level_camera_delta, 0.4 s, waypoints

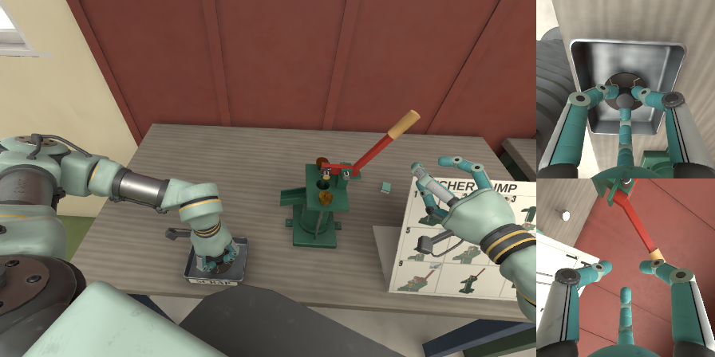R 302 360 337, -23 12 97, -3 -99 12, 46, tips 0 -31 147, 27 15 146, -27 16 146. L -132 645 302, 0 100 0, -48 0 88, 23, tips 0 19 146, 17 -10 146, -18 -11 146. Base. Head 26 48. Camera 675, 0 74 67, 100 0 0

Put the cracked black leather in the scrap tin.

R500500500500500500501t500500500i500500500m500500500 L500503500500500500510t500507500i505497500m495497500 B500500500
